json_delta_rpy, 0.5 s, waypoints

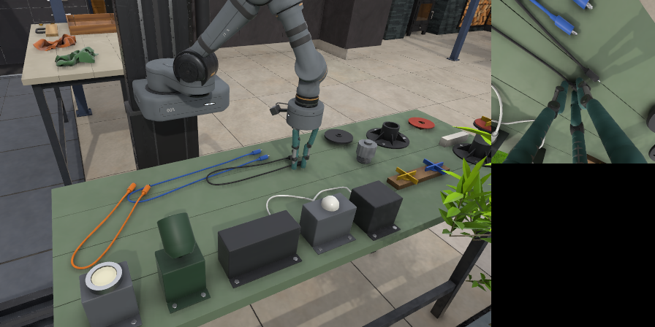R 431 289 833, 0 0 -100, -99 14 0, 20. Base. Camera 1127 -250 1391, -74 38 -55, 44 90 4

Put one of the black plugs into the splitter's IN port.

{"arm": {"position": {"x": 1.0, "y": -0.2, "z": -1.0}, "rotation": {"roll": 0.0, "pitch": -0.3, "yaw": 0.0}, "grip": 0.00}, "base": {"forward": 0.0, "left": -0.1, "turn_left": 0.0}}
